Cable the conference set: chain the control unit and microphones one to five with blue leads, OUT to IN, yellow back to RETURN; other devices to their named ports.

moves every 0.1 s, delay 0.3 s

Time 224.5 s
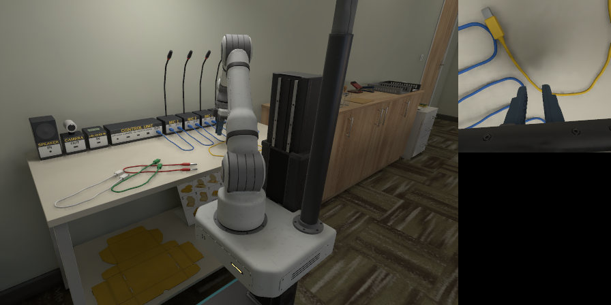C523 R490608569489599497524500403020e506507488

R506500508500537497500
R506499508500537499500
R506499508500537500500
R506500507500537501500
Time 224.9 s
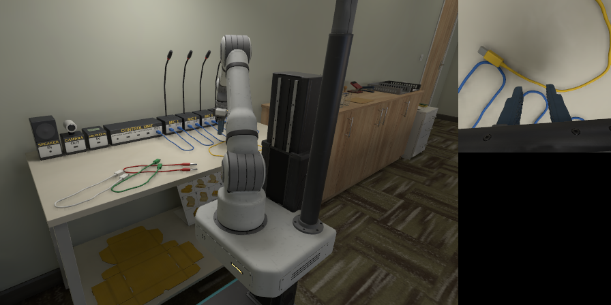C523 R493608573495600502470500404032e506508489

R505500507501537501500
R505500507502537501500
R505500507502537502500
R505499507503537502500
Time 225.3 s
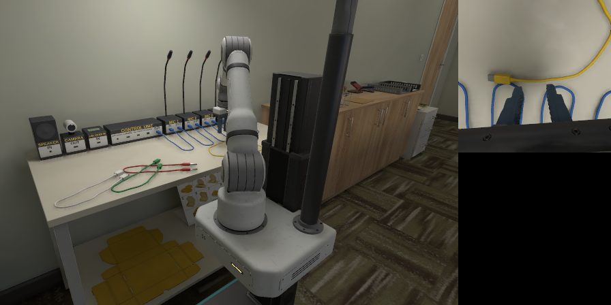C523 R496608576496600504425500434032e507509490

R505499508504537501500
R504500507504537501500
R504500507505537500500
R505500507506536499500
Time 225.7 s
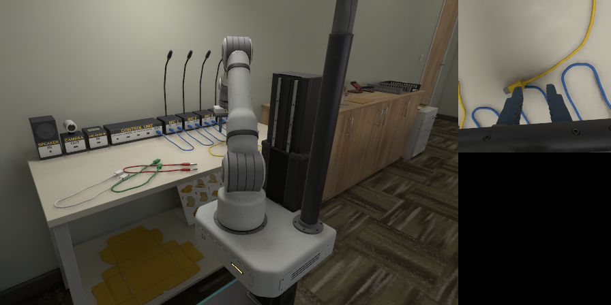C523 R498608580499599510401500484032e507509490

R506499508508536498500
R507500509510535496500
R507502510512533493500
R506505509512530490500
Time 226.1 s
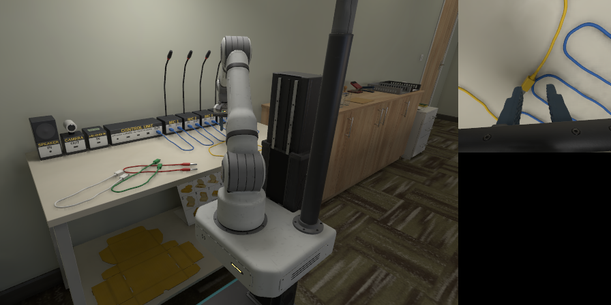C523 R500608583508598518407500537032e506509490

R504510507510522491500
R502513505507514494500
R502509502503507497500
R501503501
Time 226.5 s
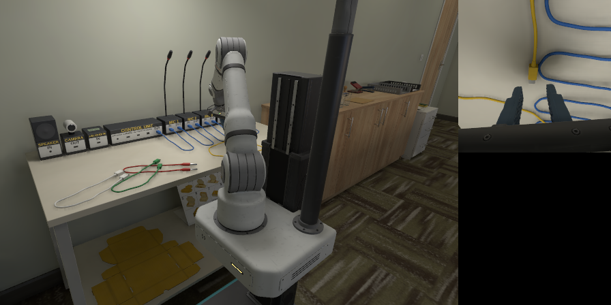C523 R503611587530591527432500574032e501511491

hold
hold
R503505499500502500496
R507509498500504501500
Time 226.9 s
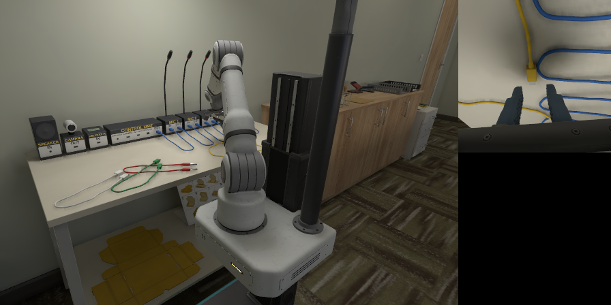C523 R503613587533591527435500576032e500512493

R506512498500504501500
R504512499
R501512499
R500512499
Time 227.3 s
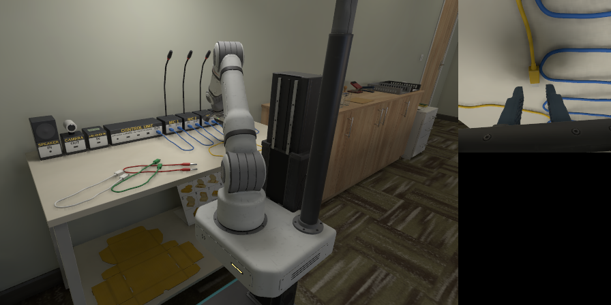C523 R505616587533591526439500579028e501513494

R500511500
R500511500
R500507500
hold
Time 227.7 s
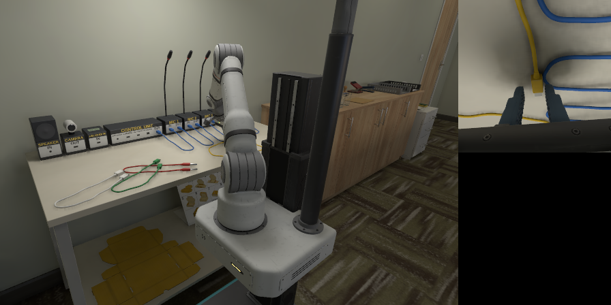C523 R505621587533591526439500579028e500515496

hold
hold
R500501500500500500472
hold
hold
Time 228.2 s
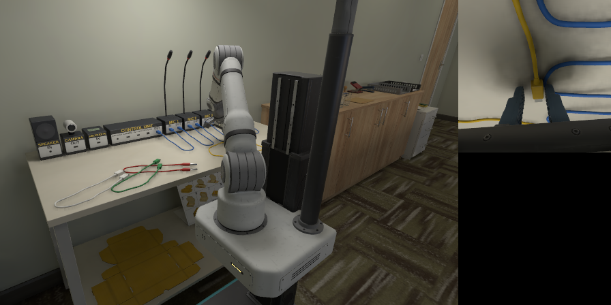C523 R505623587533591526439500579028e500516496

hold
hold
hold
R501494499
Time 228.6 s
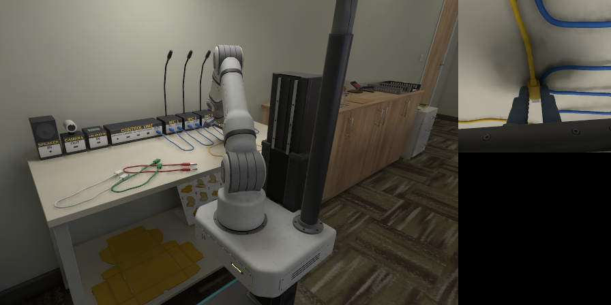C523 R505623587533591526439499579015e500516496

R500482499
R492471499500496499500
R479467497500490500500
R464474494500483500500
R454486492500478500500
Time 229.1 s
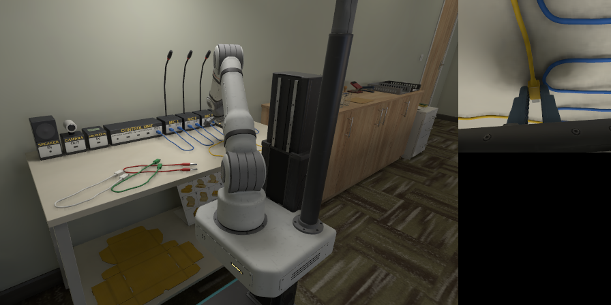C523 R504616587533591527437500578015e500513494

R447496492500475500500
R445500492500474500500
R445500491500473500500
R445500491500473500500
